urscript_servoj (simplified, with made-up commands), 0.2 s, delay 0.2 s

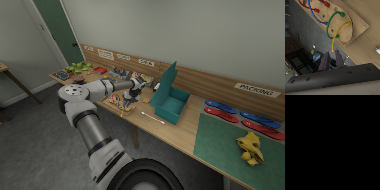R joints -53 104 107 100 94 97 110, 723 161 117, -14 48 -87, 39 -78 -49, 19. Torso joints 666. Base. Camera 253 5 664, 74 5 -67, 6 -100 0
servoj([-0.9267, 1.8103, 1.8732, 1.7450, 1.6403, 1.6918, 1.9261])
rq_move(211)
set_torso([0.666])
set_base([0.000, 0.000, 0.0000])

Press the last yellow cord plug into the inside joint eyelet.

servoj([-0.9842, 1.7991, 1.8915, 1.8069, 1.6380, 1.6627, 2.1091])
